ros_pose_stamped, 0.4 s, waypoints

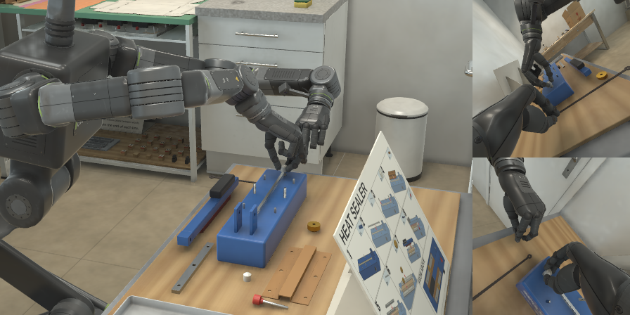R 571 7 98, -1 0 -100, 98 19 0, 6, tips 15 36 124, 24 57 126, 7 58 126, -10 41 58, -21 40 53. L 604 120 69, -6 -37 -93, 15 91 -38, 0, tips 13 -42 124, 24 -48 125, 6 -53 124, -10 -42 60, -22 -41 54. Base. Camera 735 -1506 753, -16 91 -39, 98 17 -1
right_pose: {position: {x: 0.5714, y: 0.0073, z: 0.0978}, orientation: {x: -0.637, y: -0.771, z: 0.002, w: 0.002}}
right_gripper: {position: 0.0065}
right_thumb: {thumb_x: 0.0154, thumb_y: 0.0362, thumb_z: 0.1240}
right_index: {index_x: 0.0241, index_y: 0.0571, index_z: 0.1261}
right_middle: {middle_x: 0.0065, middle_y: 0.0583, middle_z: 0.1257}
right_ring: {ring_x: -0.0096, ring_y: 0.0405, ring_z: 0.0584}
right_little: {little_x: -0.0213, little_y: 0.0399, little_z: 0.0530}
left_pose: {position: {x: 0.6038, y: 0.1198, z: 0.0693}, orientation: {x: -0.078, y: -0.978, z: 0.192, w: 0.017}}
left_gripper: {position: 0.0000}
left_thumb: {thumb_x: 0.0134, thumb_y: -0.0417, thumb_z: 0.1238}
left_index: {index_x: 0.0238, index_y: -0.0479, index_z: 0.1249}
left_middle: {middle_x: 0.0060, middle_y: -0.0526, middle_z: 0.1244}
left_ring: {ring_x: -0.0102, ring_y: -0.0416, ring_z: 0.0602}
left_little: {little_x: -0.0217, little_y: -0.0405, little_z: 0.0545}
base: {forward: 0.0000, left: 0.0000, turn_left: 0.000}

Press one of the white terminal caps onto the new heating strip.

right_pose: {position: {x: 0.5710, y: 0.0075, z: 0.1017}, orientation: {x: -0.637, y: -0.771, z: 0.001, w: 0.002}}
right_gripper: {position: 0.0060}
right_thumb: {thumb_x: 0.0159, thumb_y: 0.0356, thumb_z: 0.1240}
right_index: {index_x: 0.0241, index_y: 0.0580, index_z: 0.1261}
right_middle: {middle_x: 0.0065, middle_y: 0.0586, middle_z: 0.1256}
right_ring: {ring_x: -0.0096, ring_y: 0.0402, ring_z: 0.0582}
right_little: {little_x: -0.0215, little_y: 0.0405, little_z: 0.0531}
left_pose: {position: {x: 0.6034, y: 0.1196, z: 0.0690}, orientation: {x: -0.078, y: -0.978, z: 0.192, w: 0.018}}
left_thumb: {thumb_x: 0.0146, thumb_y: -0.0446, thumb_z: 0.1227}
left_index: {index_x: 0.0238, index_y: -0.0490, index_z: 0.1249}
left_middle: {middle_x: 0.0059, middle_y: -0.0518, middle_z: 0.1240}
left_ring: {ring_x: -0.0103, ring_y: -0.0415, ring_z: 0.0594}
left_little: {little_x: -0.0207, little_y: -0.0406, little_z: 0.0540}
base: {forward: 0.0001, left: -0.0001, turn_left: 0.000}
